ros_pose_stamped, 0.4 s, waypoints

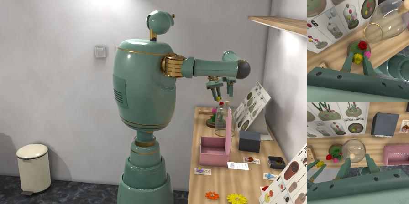R 482 -162 268, 6 -4 -100, -46 -89 1, 44. L 550 23 177, 6 -38 -92, -99 -14 0, 29. Base. Camera -754 -1519 765, 45 84 -30, 88 -47 0
right_pose: {position: {x: 0.4823, y: -0.1624, z: 0.2681}, orientation: {x: 0.971, y: -0.235, z: 0.032, w: 0.012}}
right_gripper: {position: 0.0443}
left_pose: {position: {x: 0.5505, y: 0.0229, z: 0.1770}, orientation: {x: 0.739, y: -0.644, z: 0.150, w: 0.129}}
left_gripper: {position: 0.0288}
base: {forward: 0.0000, left: 0.0000, turn_left: 0.000}

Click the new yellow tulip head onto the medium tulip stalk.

right_pose: {position: {x: 0.4856, y: -0.1386, z: 0.2647}, orientation: {x: 0.973, y: -0.227, z: 0.032, w: 0.007}}
left_pose: {position: {x: 0.5504, y: 0.0227, z: 0.1771}, orientation: {x: 0.739, y: -0.644, z: 0.150, w: 0.129}}
left_gripper: {position: 0.0234}
base: {forward: 0.0001, left: 0.0000, turn_left: 0.000}
